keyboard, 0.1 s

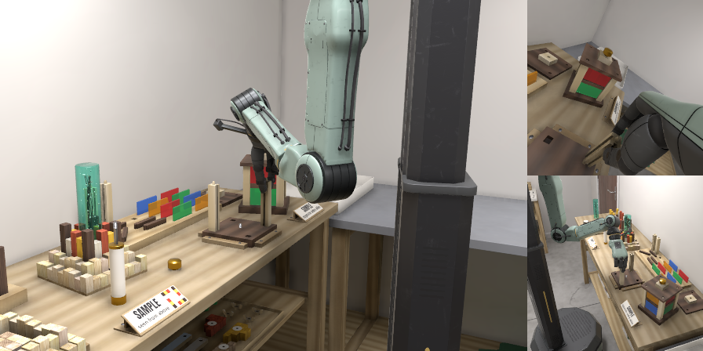R 14 352 1486, 1 100 4, 52 -4 85, 7, tips 20 37 148, 21 72 150, 9 54 76, -13 51 67. Base. Camera 467, 0 21 98, 100 -1 0

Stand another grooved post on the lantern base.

> index 1 1 0
